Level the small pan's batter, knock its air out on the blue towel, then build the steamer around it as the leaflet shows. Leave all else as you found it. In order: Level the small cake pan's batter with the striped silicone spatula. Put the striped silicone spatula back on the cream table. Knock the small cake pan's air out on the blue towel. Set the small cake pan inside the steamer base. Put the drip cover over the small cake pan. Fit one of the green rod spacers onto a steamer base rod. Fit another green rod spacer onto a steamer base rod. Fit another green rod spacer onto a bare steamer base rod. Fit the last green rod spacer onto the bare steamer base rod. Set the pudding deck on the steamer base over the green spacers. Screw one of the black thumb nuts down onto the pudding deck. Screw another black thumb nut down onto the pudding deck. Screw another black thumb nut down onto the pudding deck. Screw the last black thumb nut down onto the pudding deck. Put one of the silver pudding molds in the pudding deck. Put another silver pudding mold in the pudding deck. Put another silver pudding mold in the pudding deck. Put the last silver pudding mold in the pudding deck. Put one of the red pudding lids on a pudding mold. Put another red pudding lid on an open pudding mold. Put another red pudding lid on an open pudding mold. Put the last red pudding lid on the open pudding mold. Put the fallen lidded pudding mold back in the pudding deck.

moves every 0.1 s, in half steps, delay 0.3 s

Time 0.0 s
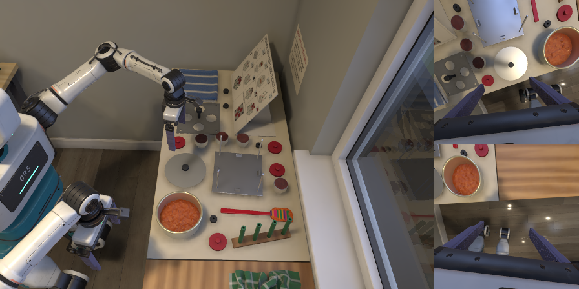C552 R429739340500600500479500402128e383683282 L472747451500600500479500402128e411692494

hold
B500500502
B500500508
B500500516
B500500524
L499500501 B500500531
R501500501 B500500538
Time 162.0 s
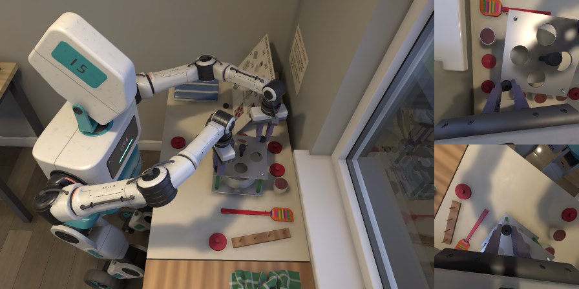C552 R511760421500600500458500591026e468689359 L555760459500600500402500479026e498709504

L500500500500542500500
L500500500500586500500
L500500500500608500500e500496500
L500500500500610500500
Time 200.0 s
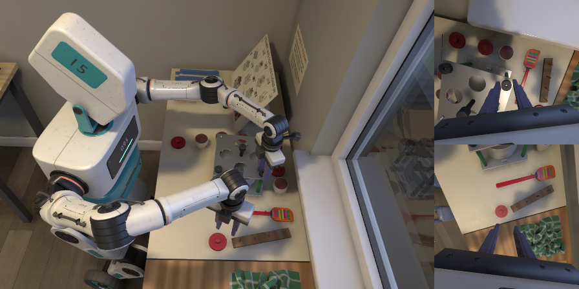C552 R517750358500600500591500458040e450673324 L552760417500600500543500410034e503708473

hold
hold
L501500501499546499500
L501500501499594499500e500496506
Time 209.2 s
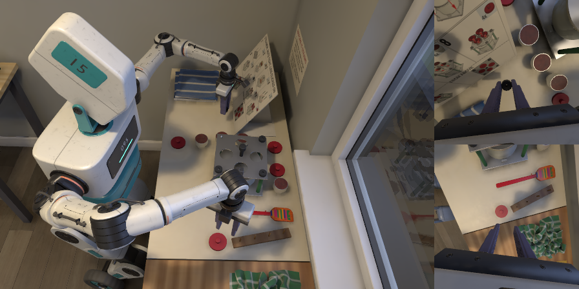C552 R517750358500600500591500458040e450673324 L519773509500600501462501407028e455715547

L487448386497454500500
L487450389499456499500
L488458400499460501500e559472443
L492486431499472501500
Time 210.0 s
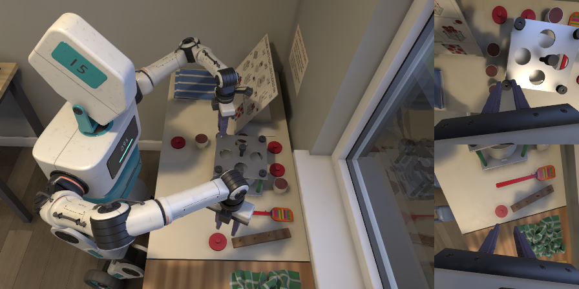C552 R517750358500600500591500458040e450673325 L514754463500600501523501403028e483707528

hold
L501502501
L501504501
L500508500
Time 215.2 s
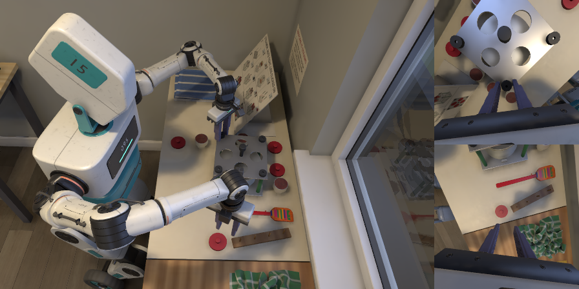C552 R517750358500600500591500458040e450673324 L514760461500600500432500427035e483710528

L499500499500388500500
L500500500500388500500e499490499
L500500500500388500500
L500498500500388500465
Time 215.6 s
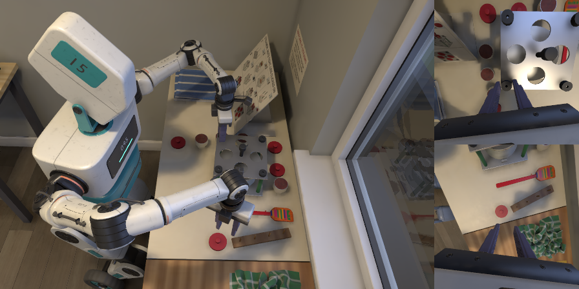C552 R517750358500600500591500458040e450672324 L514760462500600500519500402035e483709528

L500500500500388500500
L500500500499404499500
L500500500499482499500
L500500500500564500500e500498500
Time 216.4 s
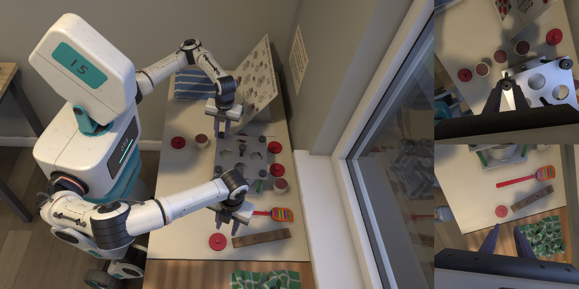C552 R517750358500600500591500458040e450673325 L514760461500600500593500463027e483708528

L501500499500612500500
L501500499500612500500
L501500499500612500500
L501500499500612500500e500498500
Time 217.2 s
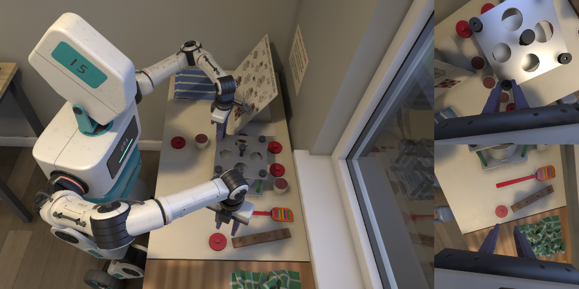C552 R517750358500600500591500458040e450673325 L514760462500600500454500411027e483710528

L500500497500612500500e501500499
L500500497500604500500
L500500497500566500500
hold
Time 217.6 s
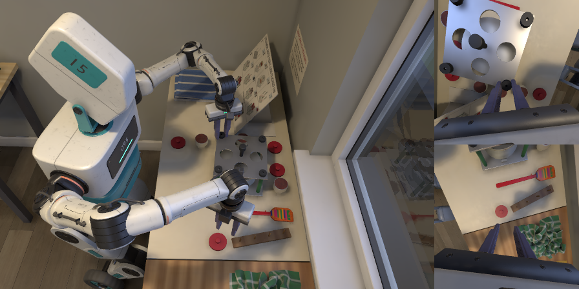C552 R517750358500600500591500458040e450673324 L514760462500600500406500465027e484711528

L500500497499504501500
hold
hold
L500500497500546500500
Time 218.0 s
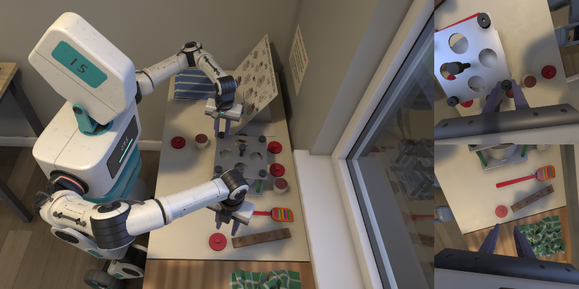C552 R517750358500600500591500458040e450673324 L514760462500600501403500525027e484711527

L500500497500592500500
L500500497500610500500
L500500497500612500500e500500500
L500500497500612500500
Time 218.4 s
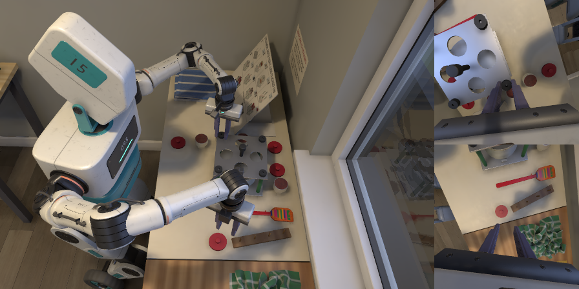C552 R517750358500600500591500458040e450673324 L514760462500600500407500538027e484711527

L500500497500612500500
L499500499500612500500
L499500499500612500510e500500500
L499500499500612500508
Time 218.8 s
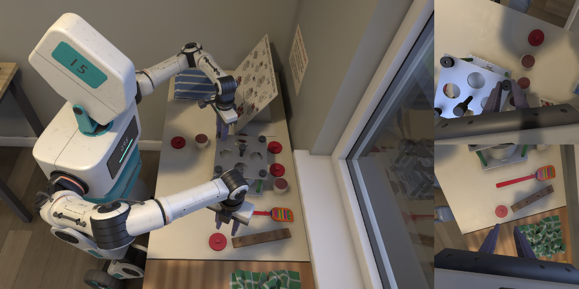C552 R517750358500600500591500458040e450673324 L514760462500600500456500590027e484712527

L499500499500596500500
L499500499500518500500
L499500499500436500500
L500500500500396500500e499494501
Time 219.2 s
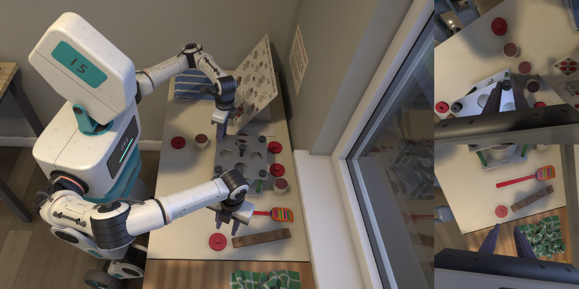C552 R517750358500600500591500458040e450672324 L514760461500600500546500589027e484713527

L501500501500388500500
L500500500500388500500
L500502500500388500500
L500500500500388500500e497494503
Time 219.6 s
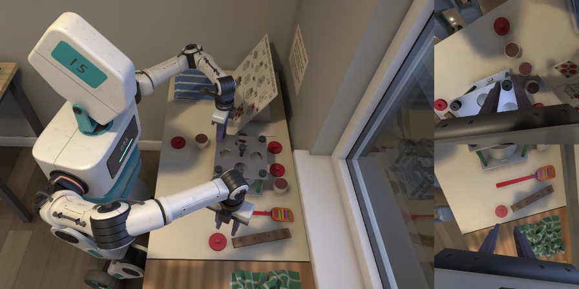C552 R517750358500600500591500458040e450672324 L514760461500600500533500594035e484713527

L500500500500388500500
L500498500500388500500
L500500500500390500500e497492503
L500500500500390500500
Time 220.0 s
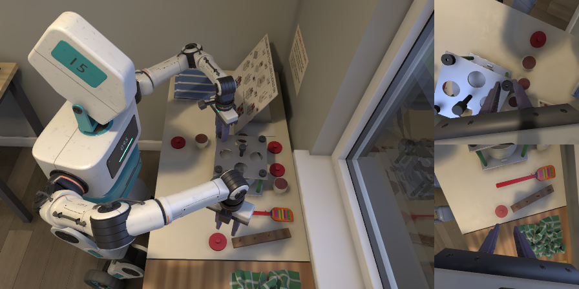C552 R517750358500600500591500458040e450672324 L514760461500600500443500582035e484712527

L500500500500388500500
L500500500499388501500
L500500500499388501500
L500500500500388500500e497492503
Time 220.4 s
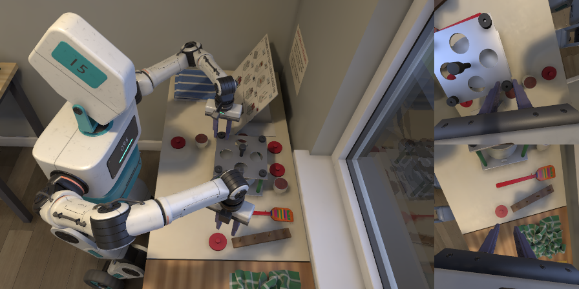C552 R517750358500600500591500458040e450673324 L514760461500600500401500513035e484711527

L500500500500388500500
L500500500500388500500
L500500500500388500500
L500500500500388500500
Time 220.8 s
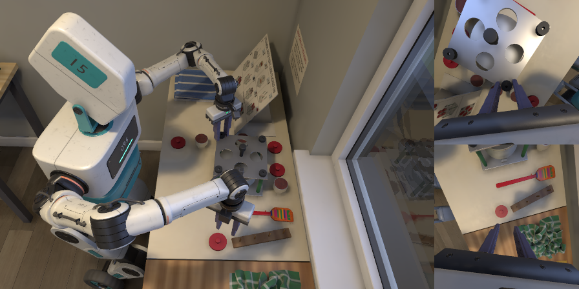C552 R517750358500600500591500458040e450673325 L514760461500600500424500435035e483710528

L500500500500388500500e497494503
L500500500499390501500
L500500500499390501500
L500500500500388500500e497494503
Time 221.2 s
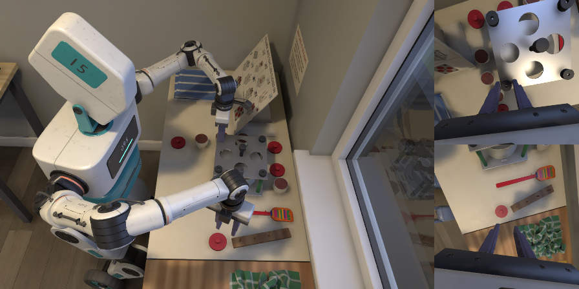C552 R517750358500600500591500458040e450673324 L514760461500600500498500400035e483710528

L500500500500388500465
L500500500500388500500
L500500500500404500500
L500500500500482500500
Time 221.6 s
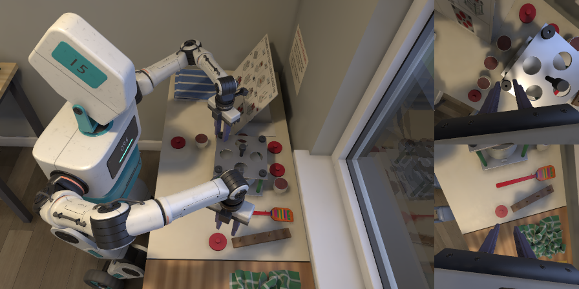C552 R517750358500600500591500458040e450673325 L514760461500600500565500424035e483708528

L500500500500564500500e499496501
L500500500500604500500
L500500500500612500500
L500500500500612500500
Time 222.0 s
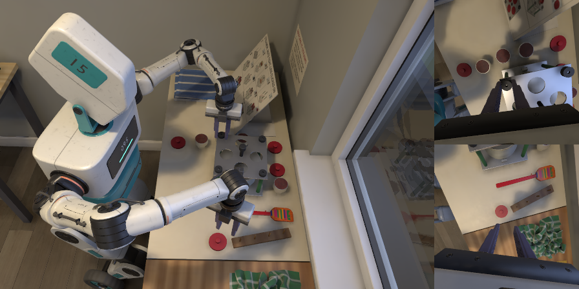C552 R517750358500600500591500458040e450673325 L514760461500600500598500480028e483708528

L501500499500612500500
L501500499500612500500e500498500
L501500499500612500500
L501500499500612500500
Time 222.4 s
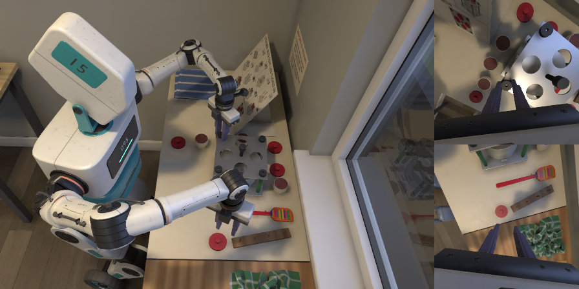C552 R517750358500600500591500458040e450673324 L514760461500600500554500416028e483709528

L501500499500612500500
L501500499500612500500
L501500499500612500500
L501500499500612500500e501502499
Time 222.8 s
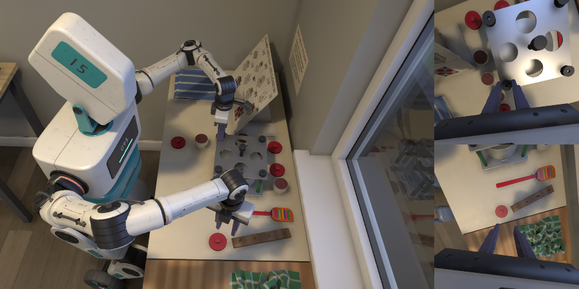C552 R516750358500600500591500458040e450673324 L514760462500600500473500404028e483709528

L501500499500612500500
L500500497500612500500
L500500497500612500500e501500499
L500500497500612500500
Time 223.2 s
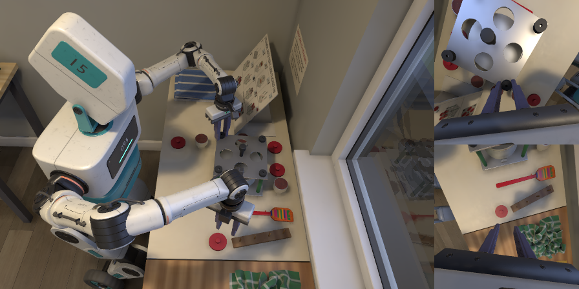C552 R517750358500600500591500458040e450673324 L514760462500600500410500456028e483711528

L500500497500612500500
L500500497500612500500
L500500497500612500500e500498500
L500500497500612500500
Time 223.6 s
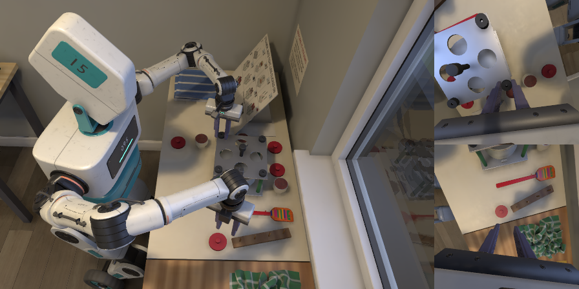C552 R517750358500600500591500458040e450673324 L514760462500600500407500537028e484711527

L500500497500612500500
L499500499500612500500
L499500499500612500510
L499500499500612500507
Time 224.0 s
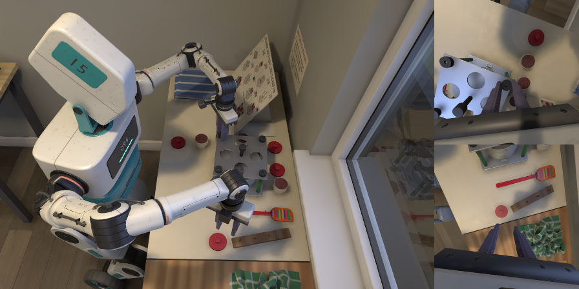C552 R517750358500600500591500458040e450673324 L515760462500600500465500594028e484712527

L499500499500604500500e499498501
L500500500500566500500
hold
hold
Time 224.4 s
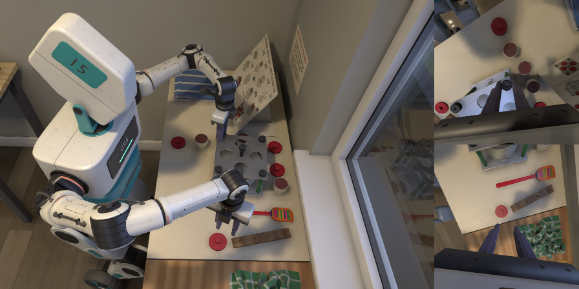C552 R517750358500600500591500458040e450673324 L514760461500600500546500589037e484714527

hold
hold
hold
L500500500500454500500
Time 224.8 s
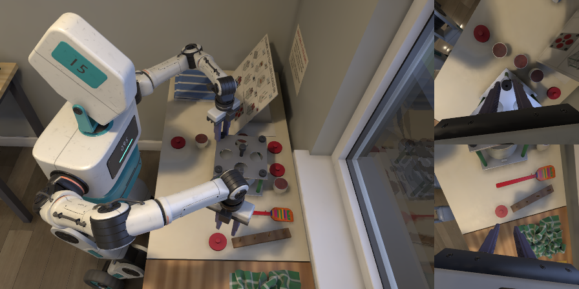C552 R517750358500600500591500458040e450673325 L514760461500600500570500571035e484713527

L500500500500408500500
L500500500500390500500
L500500500500388500500
L500500500500388500500e497492503
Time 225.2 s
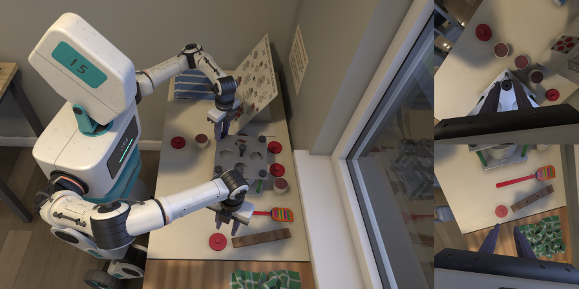C552 R517750358500600500591500458040e450673325 L514760461500600500560500580035e484713527

L500500500500388500500
L500500500500388500500
L500500500500388500500
L500500500500388500500
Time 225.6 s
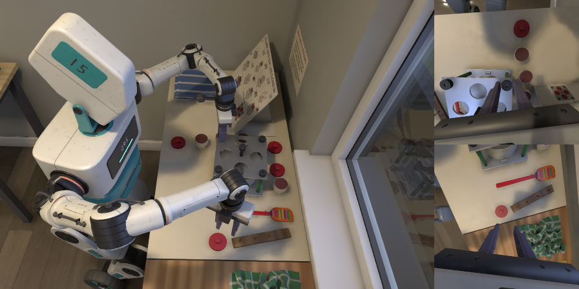C552 R517750358500600500591500458040e450673324 L514760461500600500491500600035e484712527

L500500500500388500500e497492503
L500500500500388500500
L500498500500390500500
L500500500500390500500
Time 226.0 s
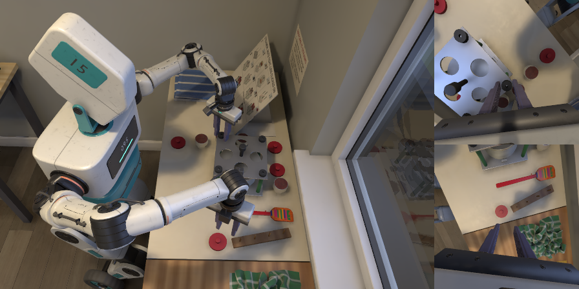C552 R517750358500600500591500458040e450673324 L514760461500600500420500560035e484712527

L500500500500388500500e497494503
L500500500500388500500
L500500500500388500500
L500500500499388501500
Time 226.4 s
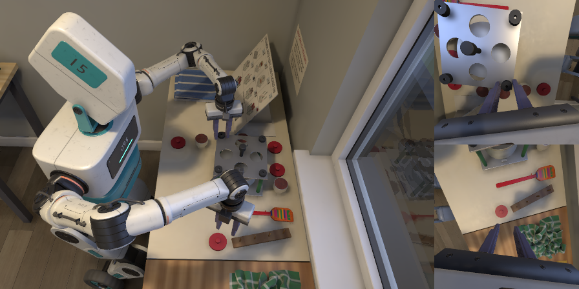C552 R517750358500600500591500458040e450673324 L514760461500600500402500481035e484711528

L500500500499388501500e497494503
L500500500500388500500
L500500500500388500500
L499500499500390500500
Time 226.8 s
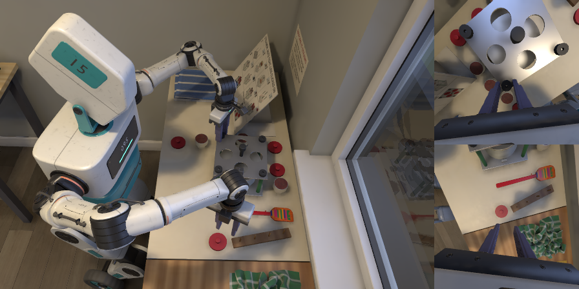C552 R517750358500600500591500458040e450673325 L514760461500600500448500414035e483710528

L500500500500388500500e497494503
L500500500500388500500
L500500500500388500465
L500500500500388500500e497494503
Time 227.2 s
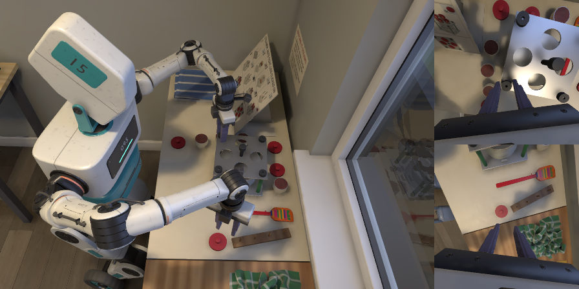C552 R517750358500600500591500458040e450673324 L514760462500600500529500404035e483709528

L500500500500404500500
L500500500500482500500
L500500500500564500500
L500500500500604500500
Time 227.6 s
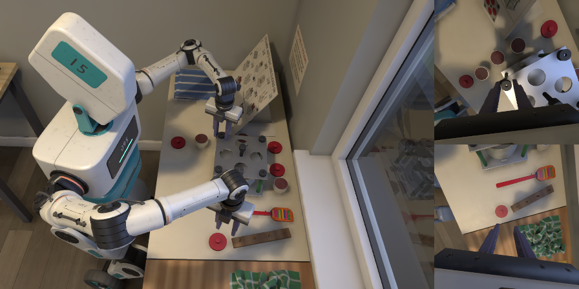C552 R517750358500600500591500458040e450673324 L514760461500600500595500468035e483708528

L500500500500612500500e500502500
L501500499500612500500
L501500499500612500500
L501500499500612500500
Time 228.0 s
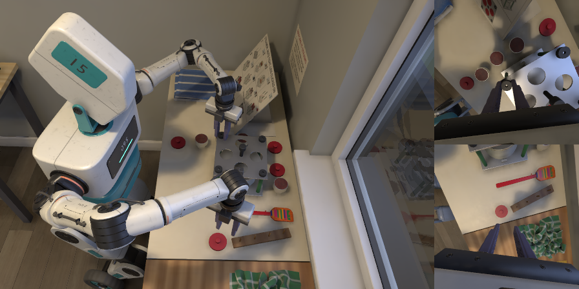C552 R517750358500600500591500458040e450673324 L514760462500600500589500454027e483709528

L501500499500612500500e500500500
L501500499500612500500
L501500499500612500500
L501500499500612500500
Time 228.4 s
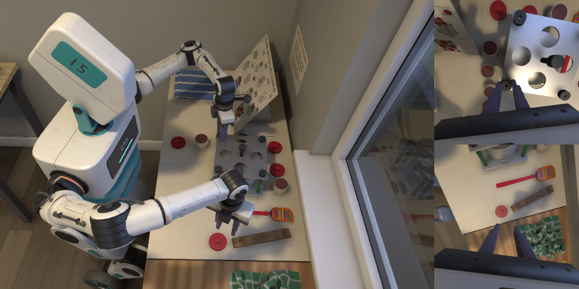C552 R517750358500600500591500458040e450673324 L514760462500600500515500401027e483710528

L501500499500612500500e501500499
L501500499500612500500
L501500499500612500500
L500500497500612500500
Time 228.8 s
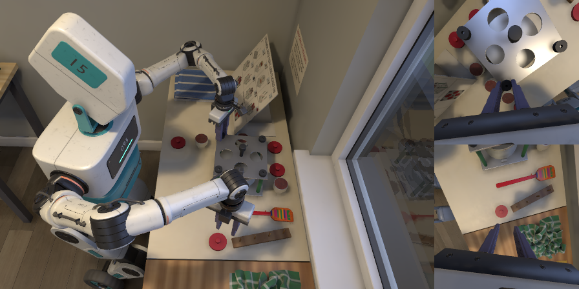C552 R517750358500600500591500458040e450673324 L514760462500600500436500423027e483711528

L500500497500612500500
L500500497500612500500e501502499
L500500497500612500500
L500500497500612500500
